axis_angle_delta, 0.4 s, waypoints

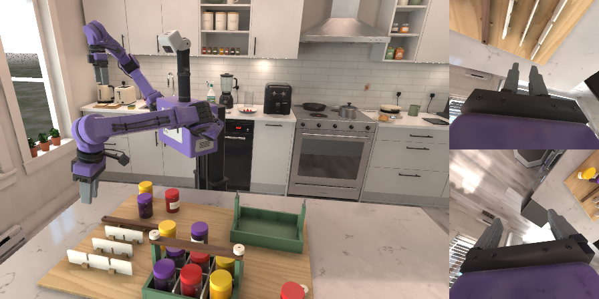R 386 -174 1402, 0 0 -100, 0 100 0, 94. L 623 400 1145, 14 -13 -98, 64 77 -1, 24. Base. Camera 753 1171 1564, -60 -72 -36, -77 63 2

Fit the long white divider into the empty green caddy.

right position: 0.0 0.0 0.0
left position: 3.2 4.3 -11.3; rotation: -0.17 -0.25 -0.95 13.1
base: 0.0 0.0 0.0
